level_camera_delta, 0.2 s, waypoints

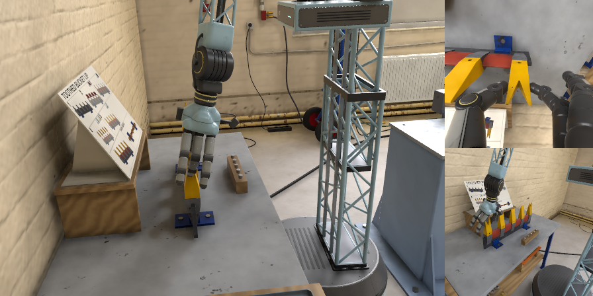R -105 441 981, -26 96 -4, 11 -1 -99, 38, tips 0 -32 176, 30 94 176, 0 30 178, -30 98 175. Camera 660, -2 37 93, 100 4 0

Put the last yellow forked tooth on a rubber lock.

R501501501501500499504t500497500i500500500m500503499r500501500
